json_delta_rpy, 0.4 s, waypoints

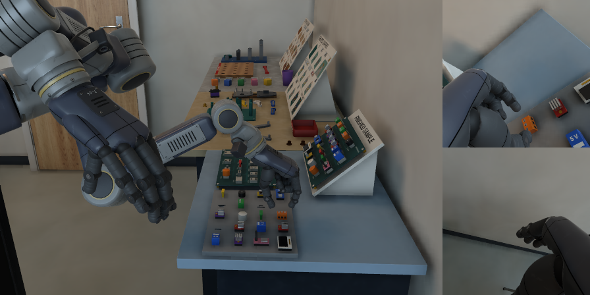R 370 -292 1098, 0 0 -100, 94 -34 0, 96, tips 15 -12 123, 21 106 124, 4 106 125, -13 107 122, -28 104 102. L 571 136 854, 4 0 -100, -100 -4 -4, 16, tips 15 -25 124, 15 -69 126, 6 -44 74, -10 -40 66, -21 -39 59. Base. Camera 546 -759 1355, -11 92 -38, 99 11 -3

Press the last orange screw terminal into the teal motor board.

{"right": {"position": {"x": 0.0, "y": 0.1, "z": 0.0}}, "left": {"position": {"x": 1.4, "y": 3.0, "z": -18.1}, "rotation": {"roll": -0.1, "pitch": -0.1, "yaw": -0.1}, "thumb": {"thumb_x": 0.2, "thumb_y": -0.2, "thumb_z": 0.2}, "index": {"index_x": -0.1, "index_y": 0.6, "index_z": 0.0}, "middle": {"middle_x": -0.1, "middle_y": -0.2, "middle_z": 0.0}, "little": {"little_x": 0.2, "little_y": 0.0, "little_z": 0.1}}}
